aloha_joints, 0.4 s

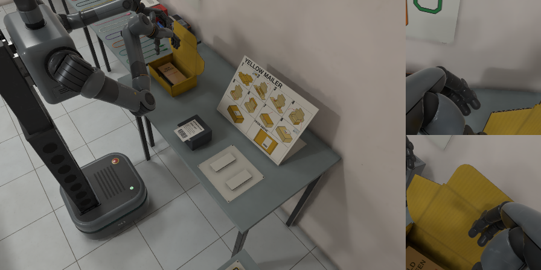R joints 37 15 -50 108 1 -95 59, 556 36 219, 13 0 -99, 99 3 13, 74, tips 17 -7 123, 27 84 125, 6 81 125, -16 81 121. L joints 17 45 -12 99 67 -50 44, 649 237 188, 8 -75 -65, -98 -17 7, 33, tips 17 -22 123, 26 -71 124, 6 -73 124, -15 -70 121. Torso joints 714. Base. Camera -12 -1083 1125, 35 50 -79, 83 -56 1
[0.293, 0.788, -0.208, 1.729, 1.169, -0.875, 0.773, 0.35, 0.017, -0.022, 0.123, 0.026, -0.071, 0.124, 0.006, -0.073, 0.124, -0.015, -0.070, 0.121, 0.648, 0.257, -0.867, 1.892, 0.009, -1.650, 1.035, 0.77, 0.017, -0.007, 0.123, 0.027, 0.084, 0.125, 0.006, 0.081, 0.125, -0.016, 0.081, 0.121, 0.714, 0.000, 0.000, 0.000]

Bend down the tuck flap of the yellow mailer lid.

[0.292, 0.790, -0.206, 1.736, 1.167, -0.879, 0.779, 0.28, 0.017, -0.028, 0.123, 0.026, -0.067, 0.125, 0.006, -0.070, 0.124, -0.015, -0.070, 0.121, 0.924, 0.233, -0.716, 1.716, 0.279, -1.752, 0.956, 0.52, 0.017, 0.007, 0.124, 0.026, 0.073, 0.125, 0.006, 0.074, 0.125, -0.015, 0.074, 0.121, 0.713, 0.000, 0.000, 0.000]
